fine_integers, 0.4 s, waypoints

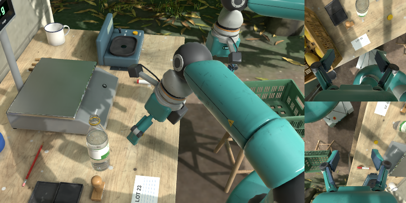R 386 62 302, 1 12 -99, 50 86 11, 79. L 350 324 299, 33 19 -92, 23 -97 -12, 96. Camera -55 647 856, 57 -47 -67, -63 -78 2
38612,6180,30226,-8015,-30112,-1937,7863,35011,32423,29891,-29169,-3165,-5368,9600

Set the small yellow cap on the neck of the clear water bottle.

45347,10666,21636,-13961,-27083,-3375,7199,41259,31356,23755,-26531,-5490,-9405,9599
